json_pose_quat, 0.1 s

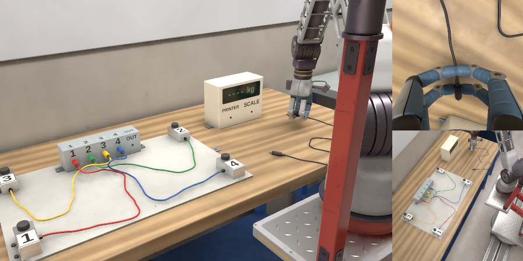R 718 -301 908, 0 0 -100, -46 89 0, 0, tips 18 -6 129, 18 3 129, -18 11 128, -18 -12 129. Camera -97 641 1398, 78 -49 -40, -54 -84 -3
{"arm": {"position": [0.718, -0.301, 0.908], "rotation": [0.001, 0.239, -0.971, 0.000], "gripper": 0.000, "thumb": [0.018, -0.006, 0.129], "index": [0.018, 0.003, 0.129], "middle": [-0.018, 0.011, 0.128], "ring": [-0.018, -0.012, 0.129]}}

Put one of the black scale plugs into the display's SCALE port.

{"arm": {"position": [0.737, -0.275, 0.934], "rotation": [-0.004, 0.178, -0.984, -0.001], "thumb": [0.018, 0.012, 0.114], "index": [0.018, -0.024, 0.104], "middle": [-0.018, -0.017, 0.108], "ring": [-0.018, 0.017, 0.107]}}
